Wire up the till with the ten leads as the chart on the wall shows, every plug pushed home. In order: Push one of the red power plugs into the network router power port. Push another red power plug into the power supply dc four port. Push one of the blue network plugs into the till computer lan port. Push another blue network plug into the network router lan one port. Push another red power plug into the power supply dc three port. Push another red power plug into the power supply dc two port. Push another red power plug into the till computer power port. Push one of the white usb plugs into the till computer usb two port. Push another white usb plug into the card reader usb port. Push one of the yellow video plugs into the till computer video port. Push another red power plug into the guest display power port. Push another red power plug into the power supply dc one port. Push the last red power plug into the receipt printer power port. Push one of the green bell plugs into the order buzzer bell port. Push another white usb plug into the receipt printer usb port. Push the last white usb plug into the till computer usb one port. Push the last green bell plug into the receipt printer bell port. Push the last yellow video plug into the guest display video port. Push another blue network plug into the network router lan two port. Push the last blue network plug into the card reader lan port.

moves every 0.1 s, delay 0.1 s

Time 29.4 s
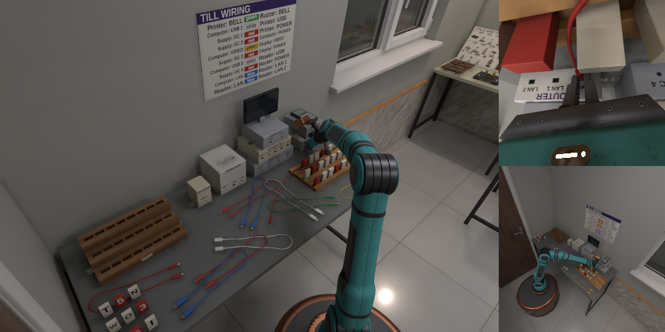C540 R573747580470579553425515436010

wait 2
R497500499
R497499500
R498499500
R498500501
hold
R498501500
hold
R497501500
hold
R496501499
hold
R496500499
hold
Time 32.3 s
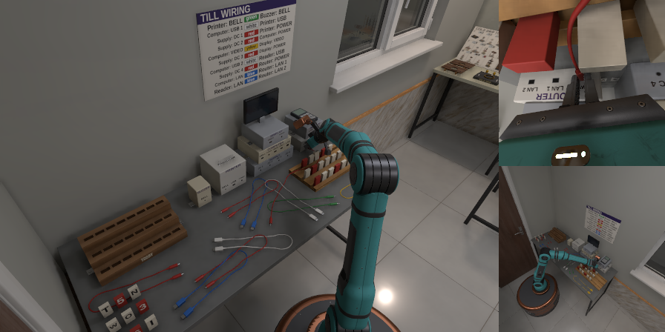C540 R573747580469579553425514435010

R499502501
R498503501
hold
R497503500
hold
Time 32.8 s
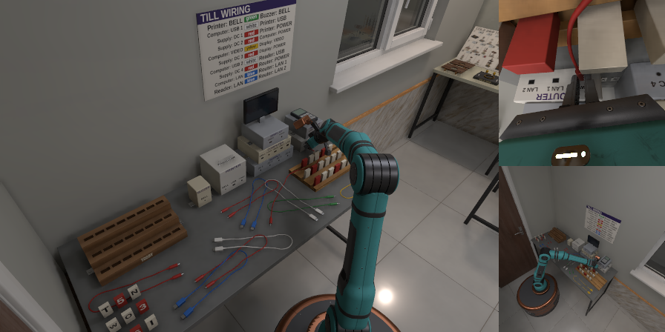C540 R573747580469579553425514435010

R496502499
hold
R496501498
R495501498
R495500498
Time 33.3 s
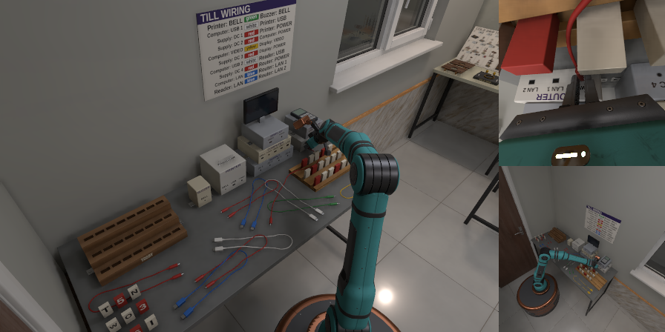C540 R573747580470579554425515436010

R495499498
R495498498
R495497499
R497497500501499500500
R498496501502499499500
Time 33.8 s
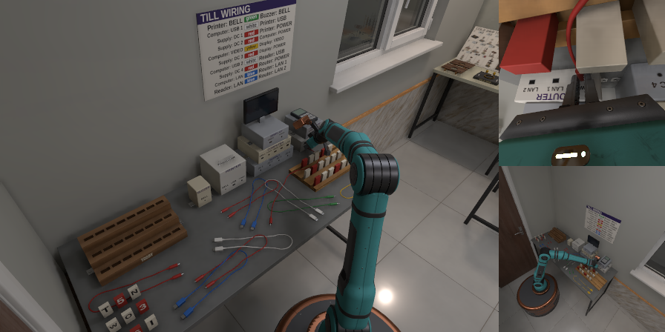C540 R573747580471579554425515436010

R499497502503499499500
R500497503
R501498503
R501499503
hold
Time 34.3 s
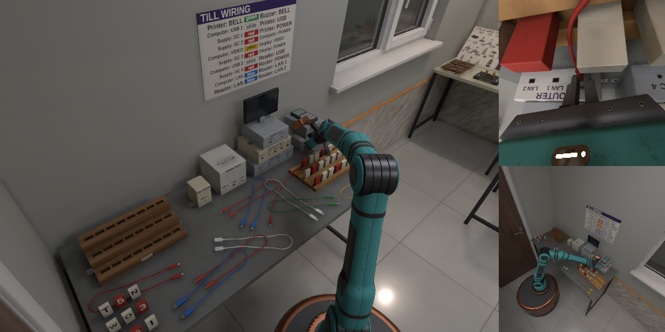C540 R573747580471579554425517436010

R500500503501500501500
R499500502500500501500
R500499502
R500498502
R499498501500500501500
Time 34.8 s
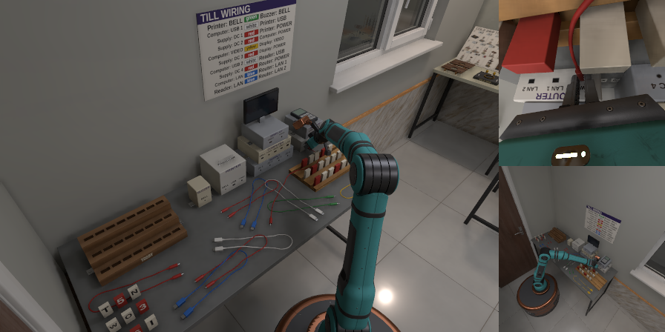C540 R573747580470579553426516435010

R498498501
R497498501500499501500
R496498501500499501500
R496498501500498501500
R496498502
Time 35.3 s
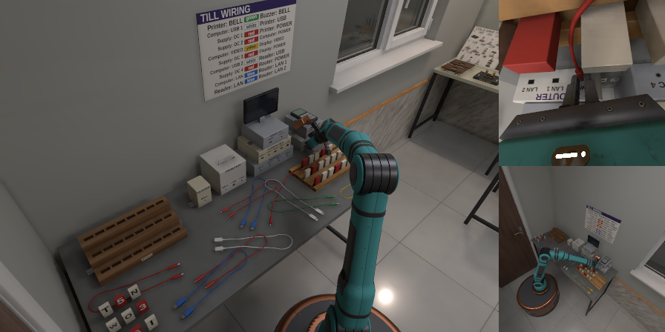C540 R573747580468579552426514434010

R496498502500499501500
R495498502500499501500
hold
R494499503500499501500
R495499503500499500500
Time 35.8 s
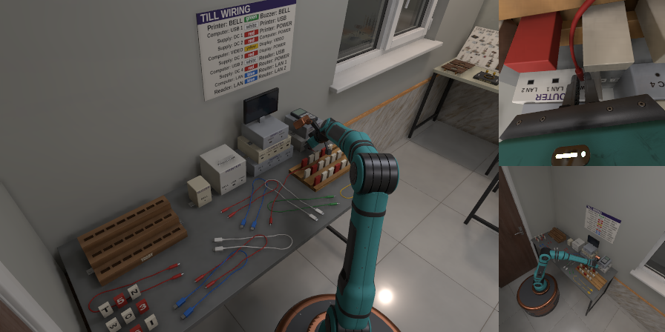C540 R573747580468580551427513433010

R495499502500500500500
R499499499
hold
hold
hold
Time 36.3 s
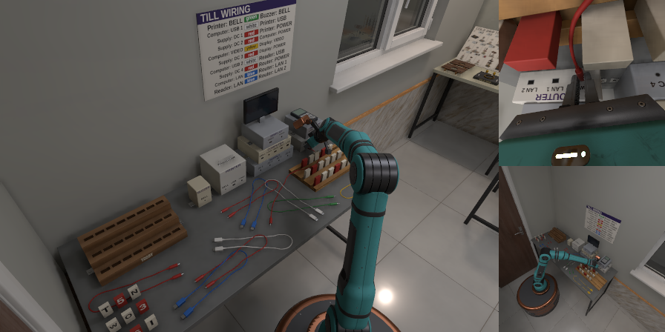C540 R573747580469580551426514434010

hold
R500498499500500500500
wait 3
R499498499500500500510
R499498499500500500508
hold
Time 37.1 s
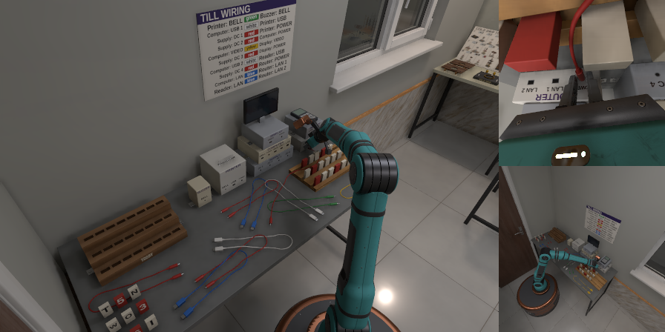C540 R573747580469580551426513434020

hold
R500499498
R501499497
R502499496501501501500
R503498495501502501500
R503498494
R503499494500502500500
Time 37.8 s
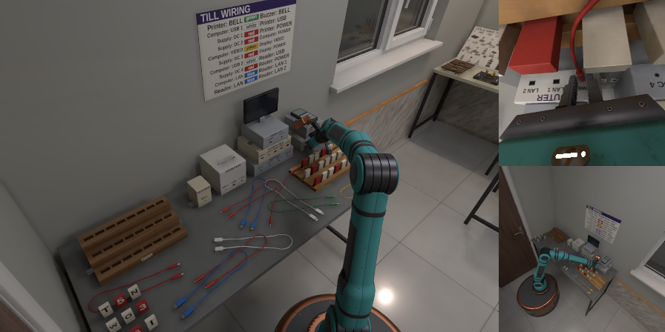C540 R574747579469580552426513434018

R503499494500502500500
hold
hold
hold
R500499499500500500481
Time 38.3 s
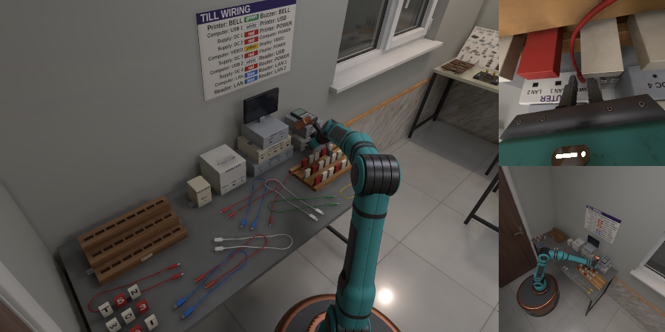C540 R575747578469580552424513436018

hold
hold
hold
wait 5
R498498501
R497498502500501500500
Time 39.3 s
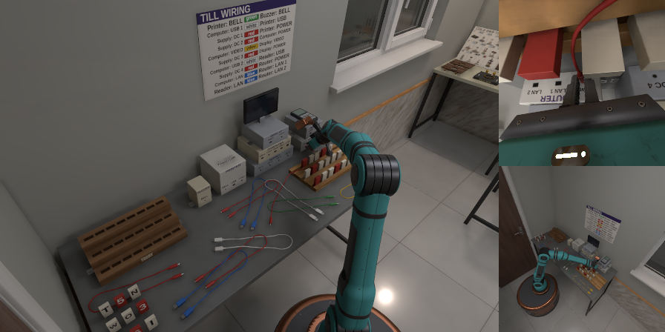C540 R575747578469580552424513436010

R495498504
R494498505
R493498507
R493499508
R492499509
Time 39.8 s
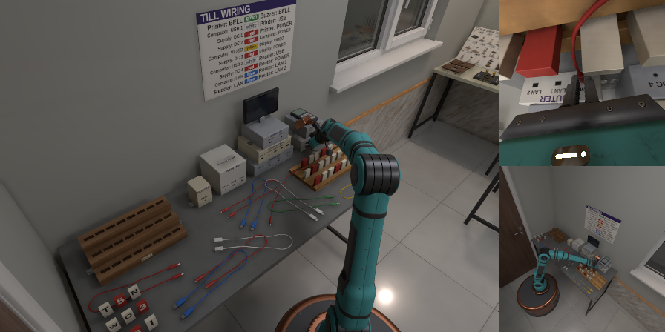C540 R574747578470581551424512436010

R492499508
R499498499501500500500
hold
hold
hold
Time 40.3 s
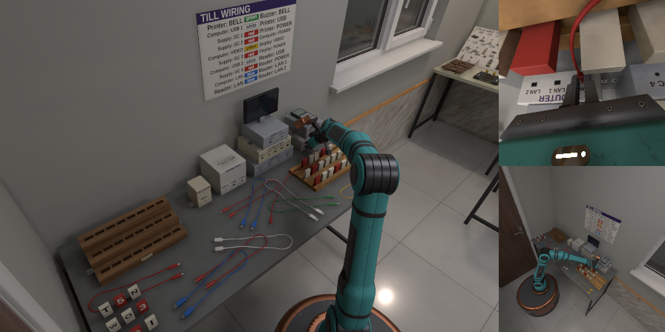C540 R574747579470581551424512436010

hold
hold
R500498499500500500500
hold
hold
hold
R499498499500500500511
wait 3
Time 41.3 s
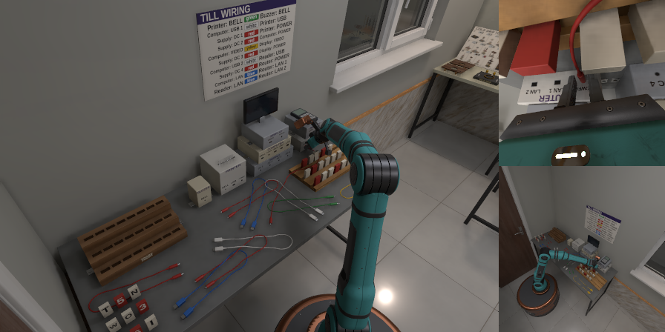C540 R574747579470581551424512436021

R500498498
R503493494502500500500
R507486488502499501508
R506477476500493502500
R501470462496484504500
R491466447494474504500
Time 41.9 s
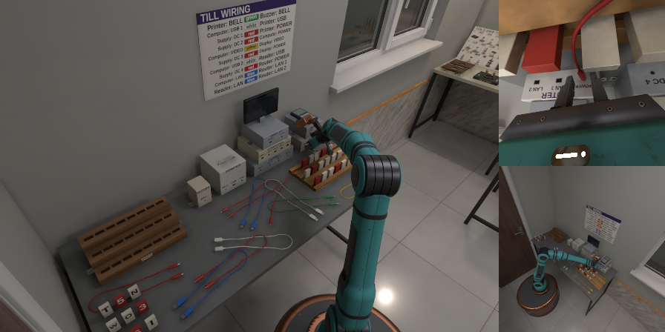C540 R575743575468580551426512434029

R481465435493466503500
R472467427494461502500
R467470422494459501500
R464475420495459500500
R462478419496459499500
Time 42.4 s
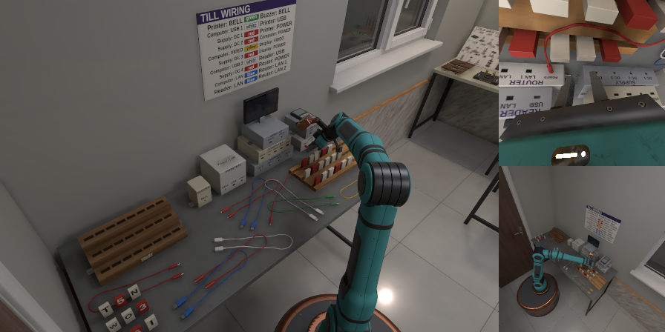C540 R568732550449582526461505408029

R461482418497459498500
R461485417498459498500
R461488417498459498500
R460491417498459498500
R460494417499459498500
